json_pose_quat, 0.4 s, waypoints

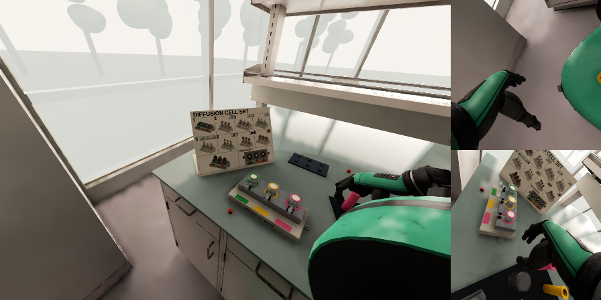R 155 -512 998, 2 5 -100, 100 -4 2, 40, tips 15 20 125, 23 74 125, 6 74 125, -10 40 66, -22 39 60. L 131 312 419, -13 16 -98, -99 7 14, 96, tips 15 12 123, 21 -106 124, 4 -106 125, -13 -107 122, -28 -104 102. Base. Head -32 28. Camera 121 -49 1344, 70 -47 -54, -53 -85 5
{"right": {"position": [0.155, -0.512, 0.998], "rotation": [0.010, -0.720, -0.693, -0.024], "gripper": 0.040, "thumb": [0.015, 0.020, 0.125], "index": [0.023, 0.074, 0.125], "middle": [0.006, 0.074, 0.125], "ring": [-0.010, 0.040, 0.066], "little": [-0.022, 0.039, 0.060]}, "left": {"position": [0.131, 0.312, 0.419], "rotation": [0.007, -0.676, 0.730, 0.104], "gripper": 0.096, "thumb": [0.015, 0.012, 0.123], "index": [0.021, -0.106, 0.124], "middle": [0.004, -0.106, 0.125], "ring": [-0.013, -0.107, 0.122], "little": [-0.028, -0.104, 0.102]}, "base": [0.000, 0.000, 0.000], "head": [-0.558, 0.490]}

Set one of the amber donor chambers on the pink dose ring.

{"right": {"position": [0.156, -0.511, 0.999], "thumb": [0.015, 0.019, 0.125], "middle": [0.006, 0.073, 0.125], "little": [-0.021, 0.039, 0.060]}, "base": [-0.003, 0.001, -0.075]}
